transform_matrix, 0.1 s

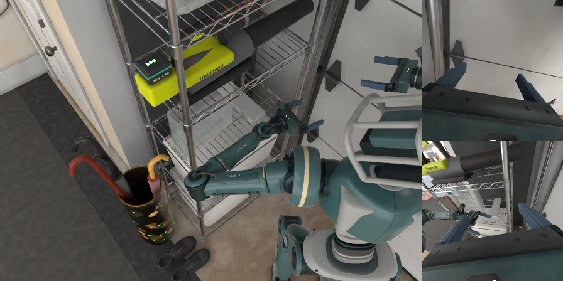R 401 3 428, 43 84 -32, 89 -46 0, 110. L 383 157 218, 56 -83 -8, -82 -56 9, 110. Camera -470 395 1284, 54 9 -84, 12 -99 -3
right matrix: 0.147 0.889 0.434 0.401 0.289 -0.458 0.841 0.003 0.946 0.002 -0.324 0.428; gripper: 0.110
left matrix: 0.116 -0.823 0.557 0.383 -0.016 -0.562 -0.827 0.157 0.993 0.087 -0.078 0.218; gripper: 0.110

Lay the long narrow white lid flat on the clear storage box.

left matrix: 0.136 -0.717 0.684 0.409 0.037 -0.686 -0.726 0.170 0.990 0.124 -0.067 0.192
